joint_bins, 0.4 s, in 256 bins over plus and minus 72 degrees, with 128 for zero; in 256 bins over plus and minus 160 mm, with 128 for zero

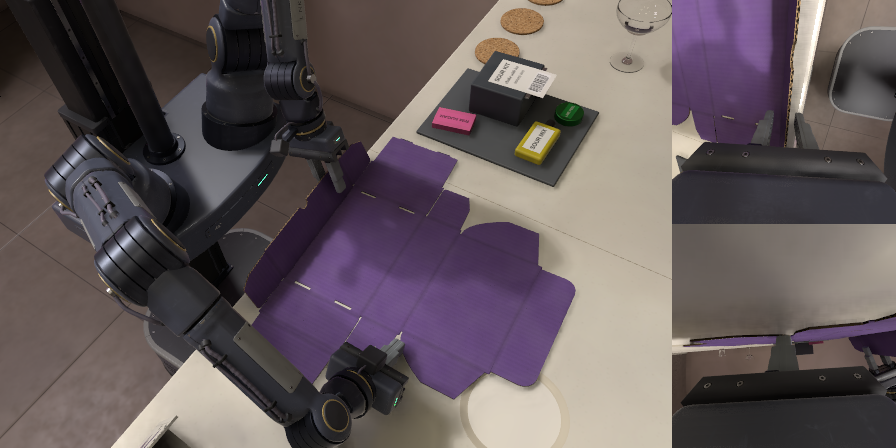R joints 13 64 -3 58 43 75 58, 614 -134 17, 0 86 -50, -100 0 0, 0. L joints -30 22 -2 136 -61 25 -6, 344 83 46, 31 -8 -95, -95 -3 -31, 30. Torso joints 493. Base. Camera 862 -508 940, -40 46 -79, 82 56 -10

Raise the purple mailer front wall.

128 128 128 128 128 128 128 0 131 117 136 128 144 138 113 69 128 128 128 128
